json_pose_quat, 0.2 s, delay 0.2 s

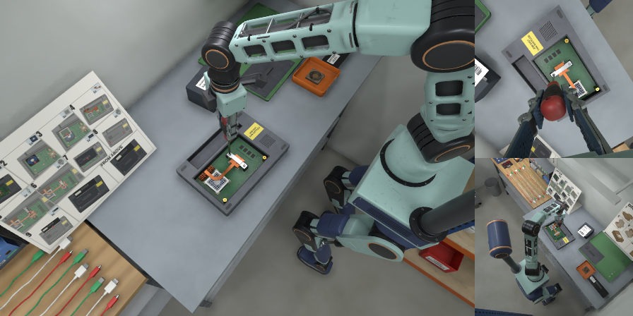R 465 241 188, 0 0 -100, -92 40 0, 31. Base. Camera 177 574 884, 27 -36 -89, -79 -61 0
{"arm": {"position": [0.465, 0.241, 0.188], "rotation": [0.001, 0.548, -0.837, 0.002], "gripper": 0.031}, "base": [0.000, 0.000, 0.000]}

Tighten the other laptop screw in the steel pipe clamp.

{"arm": {"position": [0.464, 0.241, 0.192], "rotation": [0.004, 0.814, -0.580, 0.002], "gripper": 0.000}}
